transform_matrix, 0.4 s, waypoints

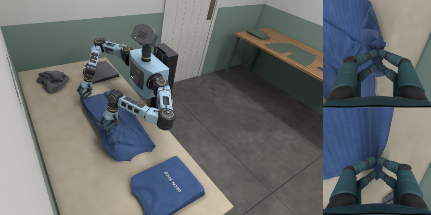R 432 -237 66, 34 0 -94, 94 2 34, 0, tips 19 -9 129, 19 7 128, -19 8 129, -19 -7 128. L 431 236 155, 25 1 -97, 97 2 25, 0, tips 19 9 128, 19 -6 127, -19 -7 128, -19 8 128. Base. Camera 770 1156 1148, -48 -60 -64, -84 54 12
right matrix: -0.021 0.939 0.342 0.432 1.000 0.021 0.003 -0.237 -0.005 0.342 -0.940 0.066; gripper: 0.000; thumb: 0.019 -0.009 0.129; index: 0.019 0.007 0.128; middle: -0.019 0.008 0.129; ring: -0.019 -0.007 0.128
left matrix: -0.018 0.967 0.255 0.431 1.000 0.017 0.005 0.236 0.001 0.255 -0.967 0.155; gripper: 0.000; thumb: 0.019 0.009 0.128; index: 0.019 -0.006 0.127; middle: -0.019 -0.007 0.128; ring: -0.019 0.008 0.128
base: 0.000 0.000 0.000

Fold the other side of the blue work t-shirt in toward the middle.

right matrix: -0.020 0.939 0.343 0.437 1.000 0.020 0.003 -0.230 -0.004 0.343 -0.939 0.067; thumb: 0.019 0.017 0.112; index: 0.019 -0.029 0.099; middle: -0.019 -0.030 0.098; ring: -0.019 0.030 0.098
left matrix: -0.018 0.967 0.256 0.437 1.000 0.017 0.006 0.243 0.001 0.256 -0.967 0.156; thumb: 0.019 -0.017 0.111; index: 0.019 0.029 0.098; middle: -0.019 0.029 0.098; ring: -0.019 -0.029 0.098
base: -0.005 -0.007 0.000
